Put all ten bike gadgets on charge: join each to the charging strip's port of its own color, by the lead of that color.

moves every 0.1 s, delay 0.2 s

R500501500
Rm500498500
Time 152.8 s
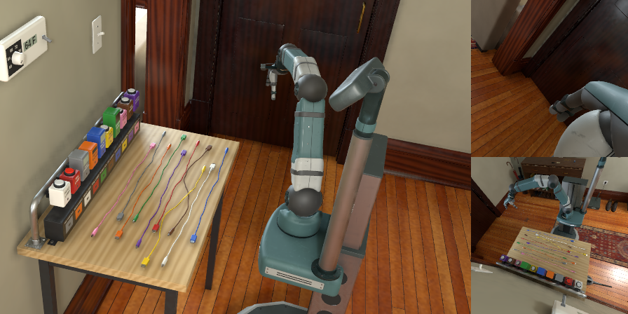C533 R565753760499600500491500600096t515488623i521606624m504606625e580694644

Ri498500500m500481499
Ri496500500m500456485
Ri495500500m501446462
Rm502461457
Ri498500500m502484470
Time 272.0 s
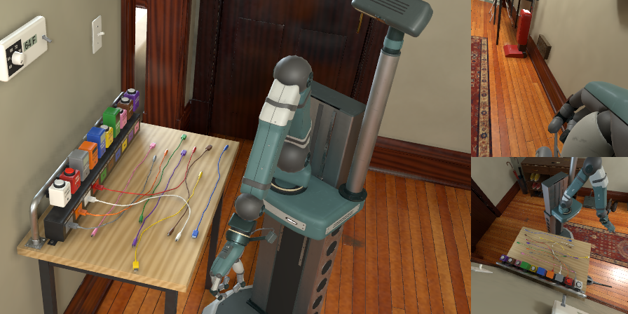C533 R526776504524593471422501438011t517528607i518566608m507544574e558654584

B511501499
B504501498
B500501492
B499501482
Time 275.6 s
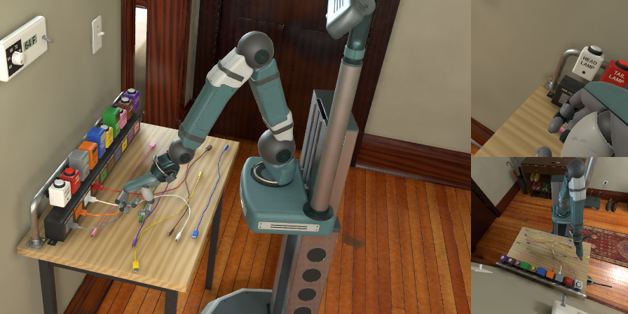C533 R455771572496592462401500512011t517528607i518566608m507544574e535650608

R503474497e494480498
R503476497e492481497
R502478497e490482497
R502479496e488482496
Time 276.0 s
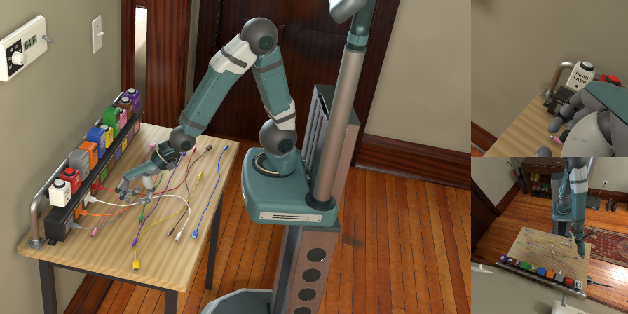C533 R456760572496592462401500512011t517528607i518566608m507544574e536640609

R503480496e487482496
R503479496e488482496
R502478497e490482497
R502478497e490483497
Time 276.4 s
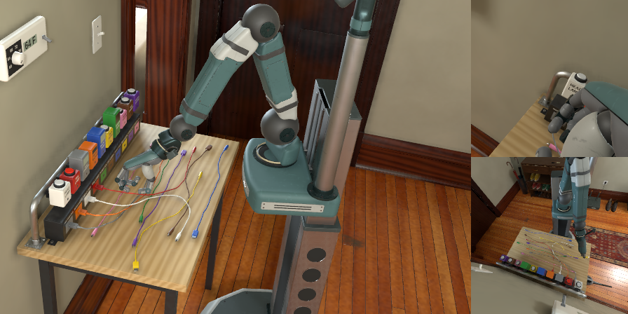C533 R455751572496592462401500512011t517528607i518566608m507544574e536631609

R503480497e489483496
R503479496e489483496
R503480496e488483496
R502479496e489483496
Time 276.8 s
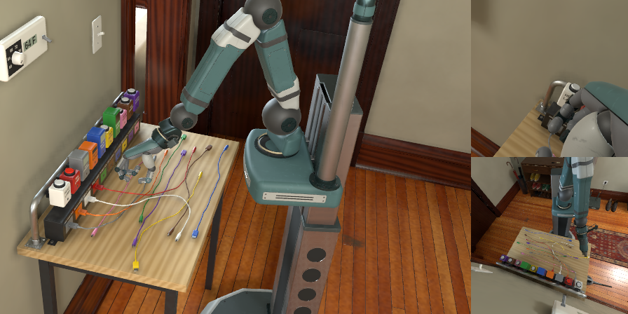C533 R455743572496592462401500512011t517528607i518566608m507544574e537622609

R503480497e488483496
R503480496e488483496
R503479496e488483496
R503479496e488483496
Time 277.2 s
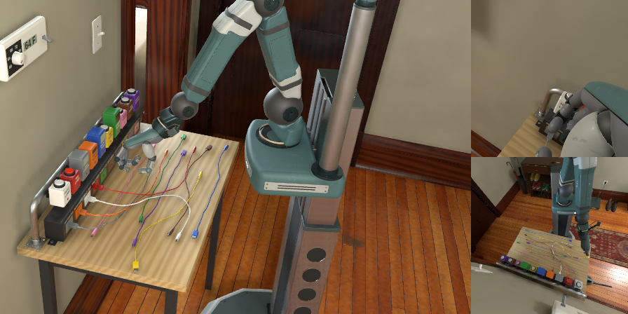C533 R455733572496592462401500512011t517528607i518566608m507544574e537613609

R503478497e488482496
R503478497e488482496
R502478496e488482496
R502481496e486483495
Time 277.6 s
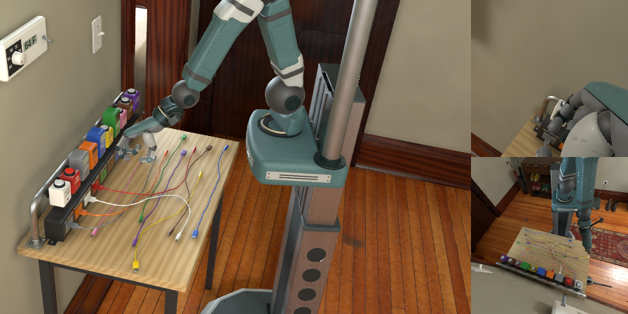C533 R456724572496592462401500512011t517528607i518566608m507544574e537604609

R503485496e482485494
R503490496e483490494
R503495496
hold
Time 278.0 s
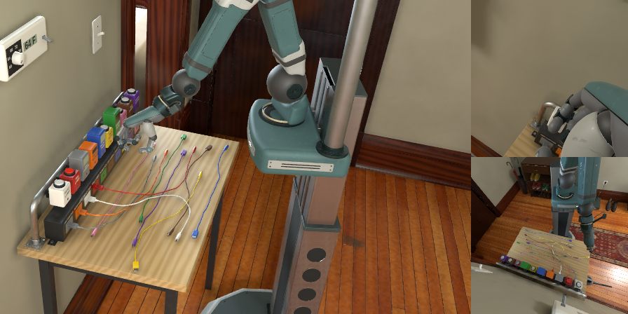C533 R455718572496592462401500512011t517528607i518566608m507544574e535595608

hold
hold
hold
R506505498
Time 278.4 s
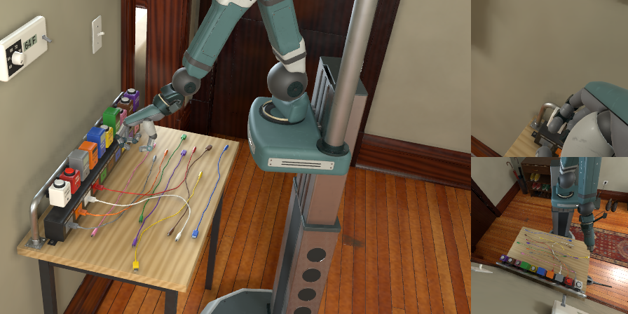C533 R455716572496592462401500512011t517528607i518566608m507544574e535594608

R510513500
R515525503500501500500
R517538505
R515551506500501500500
R513559506501501500500
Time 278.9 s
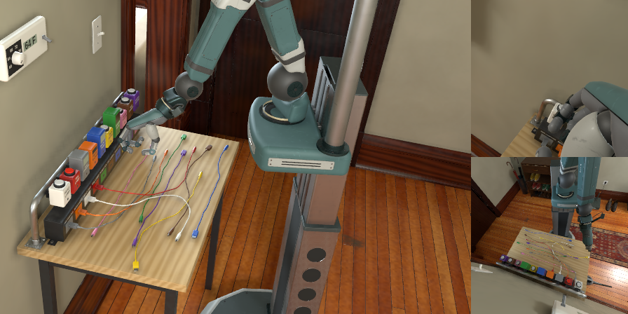C533 R458721573496592462401500512011t517528607i518566608m507544574e531595607

R516562507500502500500
R521560510
R527557512500502501500
R532555514501502500500
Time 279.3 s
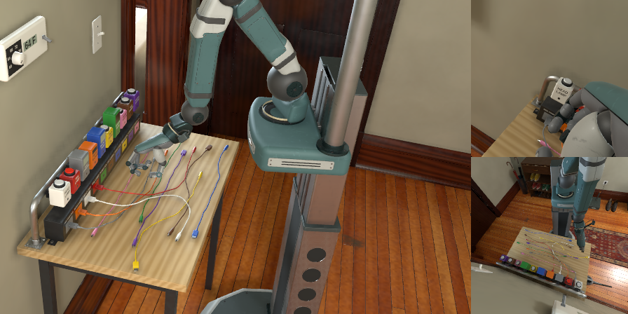C533 R463744577495593462401501514011t517528607i518566608m507544574e510609600

R536552515500502500500
R539548516500503500500
R543544516500503500500
R544541516500503500500
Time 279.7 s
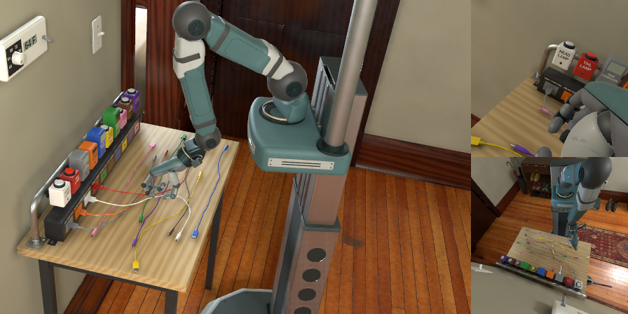C533 R473764583494593463401500516011t517528607i518566608m507544574e490633596

R540540515500503500500
R532537512500503500500
R523529508
R514519504501501500500
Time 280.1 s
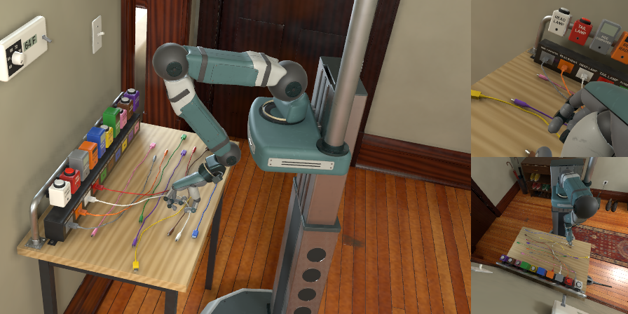C533 R490783592492593463402500521011t517528607i518566608m507544574e479662596

R507509501
hold
R502501498
hold
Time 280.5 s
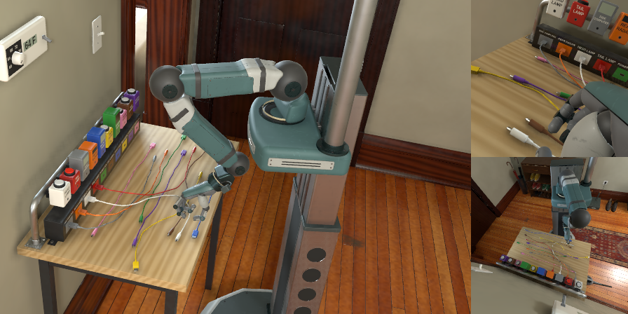C533 R496791595492593464403500523011t517528607i518566608m507544574e478676598

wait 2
R498503493500499500500
R493506487500497500500
R486511478500494500500
R482515472500493500500
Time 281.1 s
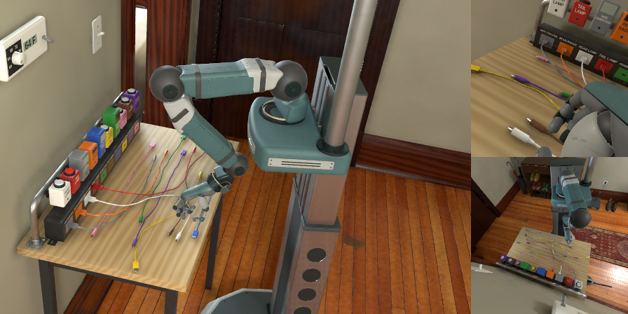C533 R495792594492593463402500521011t517528607i518566608m507544574e478675598

R483519474500494500500
R489522480500496500500
R496521488500498500500
R501517494
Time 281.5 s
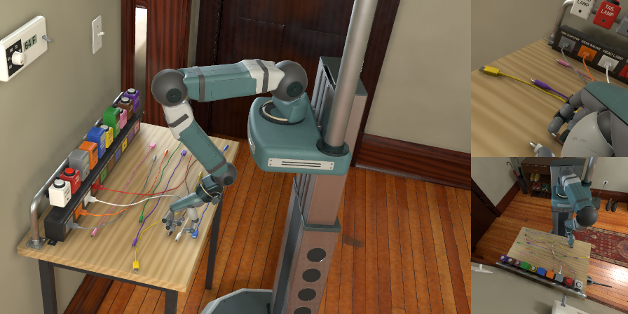C533 R488799585496593463401500513011t517528607i518566608m507544574e480674590

R503511500500501501500
R504506504500502501500
R505503506500503500500
R506502506500503500500i500500499
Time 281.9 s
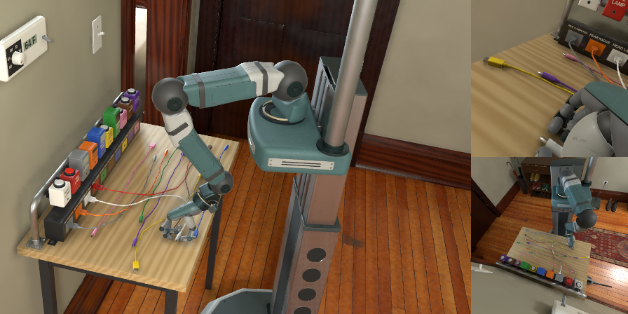C533 R487804584495593462401500512011t517528607i518566608m507544574e481680589

R505502505
R504503503500502500500
hold
R503503499
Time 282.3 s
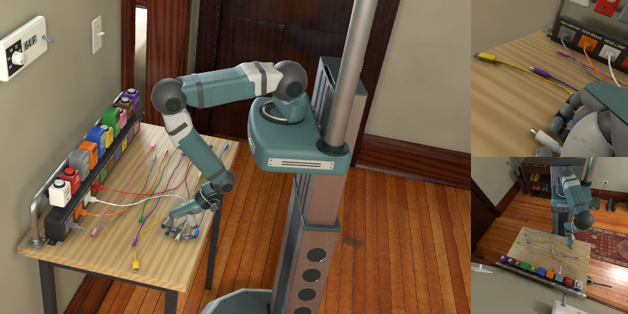C533 R488805587494593463401500515011t517528607i518566607m507544574e480682592

Ri499500500m499500500
hold
hold
Rt500501500i500499501
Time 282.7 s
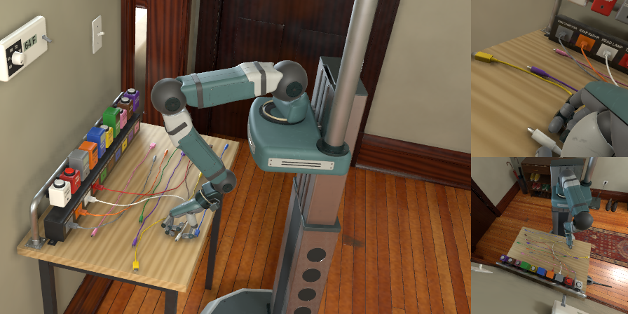C533 R488805588494593463401500516011t517528607i518566607m506544574e480682593

R503502496t500505500i500496501
Ri500495500m501500501
Ri501494500
Ri501494500
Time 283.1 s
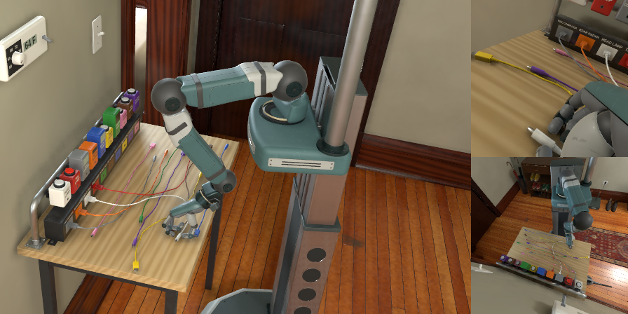C533 R488805588494593463401500516008t517531607i518564608m506544574e480682593

Rt500501500i501495500
Rt500497500i500494500
R502502496i500497500
Rt500501499i500499499m500500499
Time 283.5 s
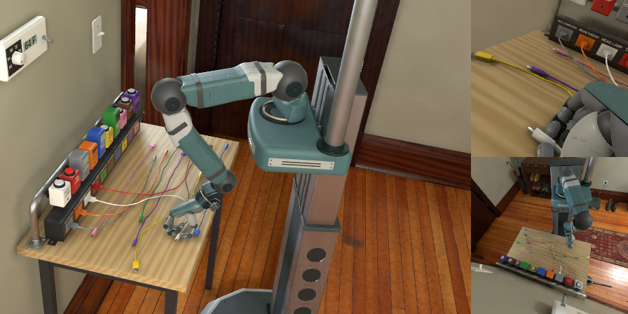C533 R489805588494593463401500516002t517533607i519557608m507544574e480682593

Rt501505498i501498497m500500497
Rt501506497i501496496
Rm500500497
Rt500504499i501495498m500500497
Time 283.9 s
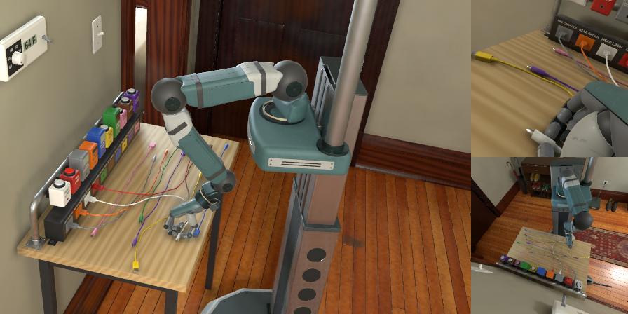C533 R488805588494593463401500517001t518534606i519555607m507544572e480682593

Rm500500497
Rt500504499i501494498m500500497
Rt501505498m500500497
hold
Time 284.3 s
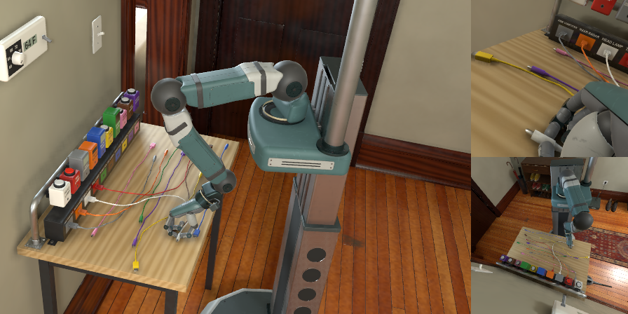C533 R489805588494593463401500516000t518535606i519555608m507544569e480682593

Ri501494497m500500497
hold
Rm500500497
hold
